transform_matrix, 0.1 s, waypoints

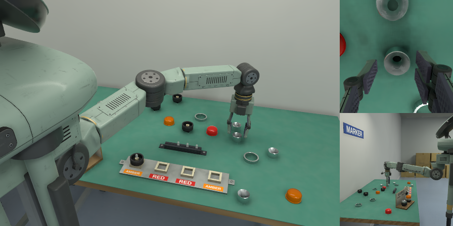R 856 -274 47, 0 0 -100, 26 -97 0, 52. Base. Camera -114 -499 716, 74 41 -52, 49 -87 1
matrix: 0.967 0.256 -0.005 0.856 0.256 -0.967 0.000 -0.274 -0.004 -0.001 -1.000 0.047; gripper: 0.052
base: 0.000 0.000 0.000

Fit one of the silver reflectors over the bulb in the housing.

matrix: 0.966 0.257 -0.001 0.856 0.257 -0.966 0.005 -0.274 0.001 -0.006 -1.000 0.039
